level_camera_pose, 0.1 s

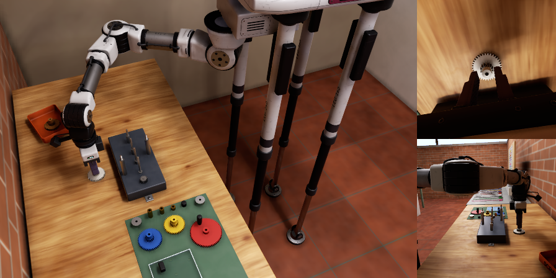R -357 957 781, 0 100 0, -39 0 92, 27. Base. Camera 1850, 1 73 69, 100 -1 0
R411739445500600500461500592027 B500500500

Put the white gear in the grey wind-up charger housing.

R411742445500600500461500592027
